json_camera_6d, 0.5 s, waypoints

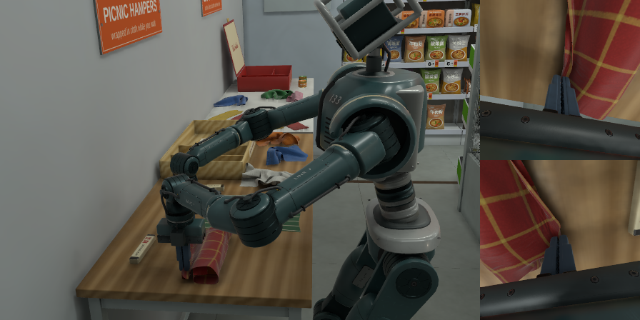R -141 210 1439, 4 94 33, -99 -1 14, 2. L -139 264 1280, 4 94 33, 99 1 -15, 2. Base. Camera 706, -4 -94 -34
{"right": {"position": [-0.141, 0.210, 1.439], "rotation": [-0.139, 0.332, -0.933, -0.989, -0.008, 0.145], "gripper": 0.002}, "left": {"position": [-0.139, 0.264, 1.280], "rotation": [0.141, -0.336, 0.931, 0.989, 0.005, -0.148], "gripper": 0.002}, "base": [0.000, 0.000, 0.000]}

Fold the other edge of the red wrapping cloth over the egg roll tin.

{"right": {"position": [-0.123, 0.219, 1.440], "rotation": [-0.140, 0.332, -0.933, -0.989, -0.008, 0.145], "gripper": 0.000}, "left": {"position": [-0.127, 0.275, 1.282], "rotation": [0.140, -0.336, 0.931, 0.989, 0.005, -0.148], "gripper": 0.000}, "base": [0.000, 0.000, 0.000]}
